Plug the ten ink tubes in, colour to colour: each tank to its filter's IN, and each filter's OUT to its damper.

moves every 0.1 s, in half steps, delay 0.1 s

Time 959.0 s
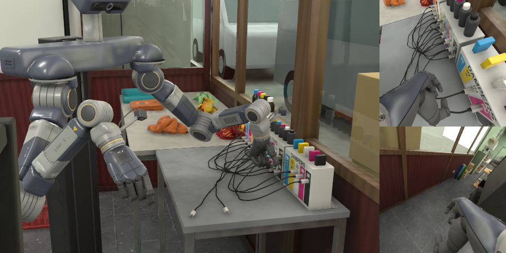C516 R473617494522597513552500414036t515512611i515582613m507544574r490540566l479539560e393624508 L577646618544584469527454415007t518469606i518437608m506457574r490459566l479461559e514621664

L424508476516558488500e459520533
L425514474515558490500e459516533
L425520472515558490500e461510533
L427524472515558490500e467504536
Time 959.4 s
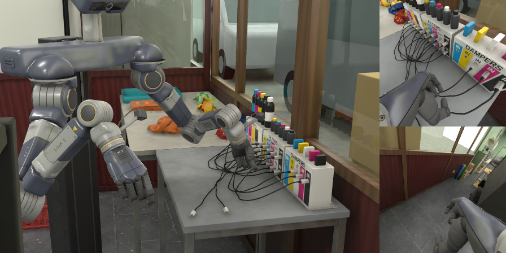C516 R473617494522597513552500414036t515512611i515582613m507544574r490540566l479539560e393624508 L558648612535585460478466408007t518469606i518437608m506457574r490459566l479461559e505625672

L431526473515558490500e477496539
L435530473515558490500e486486543
L441532476515558490500e501472542
L447534477515558490500e513462540
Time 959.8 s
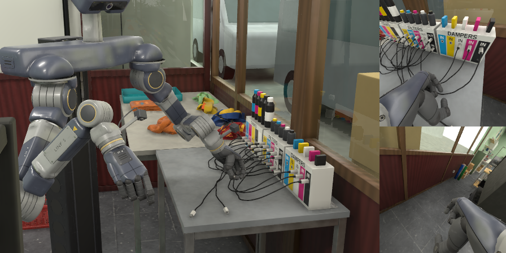C516 R473617494522597513551500414036t515512611i515582613m507544574r490540566l479539560e393624508 L543654606524587457438480424007t518469606i518437608m506457574r490459566l479461559e499624680

L454536480513558490500e522456535
L464536483513558490500
L475532489513550492500
L485524492511540493500
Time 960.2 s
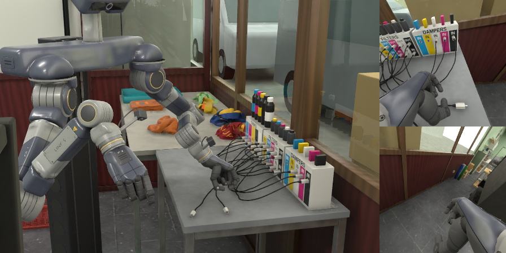C516 R473617494522597513551500414036t515512611i515582613m507544574r490540566l479539560e393624508 L533661602514590459412492452007t518469606i518437608m506457574r490459566l479461559e503615688

L493518495507528495500
L496514499504518497500
L500510502
hold
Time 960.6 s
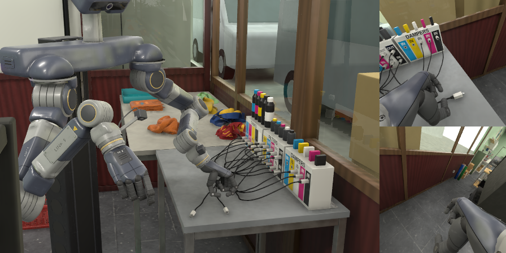C516 R473617494522597513551500414036t515512611i515582613m507544574r490540566l479539560e393624508 L530666600508593463402500479007t518469606i518437608m506457574r490459566l479461559e506610691

L500502500
L498500500
hold
hold
